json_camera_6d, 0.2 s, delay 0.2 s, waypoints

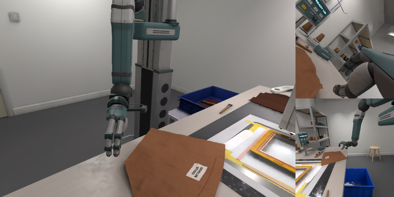R -83 135 436, -4 94 -33, 3 -33 -94, 37, tips 15 21 124, 21 73 125, 4 72 125. Camera 1142, 5 -92 -38
{"arm": {"position": [-0.083, 0.135, 0.436], "rotation": [0.999, 0.046, 0.016, 0.030, -0.326, -0.945], "gripper": 0.037, "thumb": [0.015, 0.021, 0.124], "index": [0.021, 0.073, 0.125], "middle": [0.004, 0.072, 0.125]}}

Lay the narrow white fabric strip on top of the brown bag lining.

{"arm": {"position": [-0.083, 0.124, 0.432], "rotation": [0.999, 0.047, 0.017, 0.030, -0.301, -0.953], "gripper": 0.037, "thumb": [0.015, 0.021, 0.124], "index": [0.021, 0.073, 0.125], "middle": [0.004, 0.073, 0.125]}}
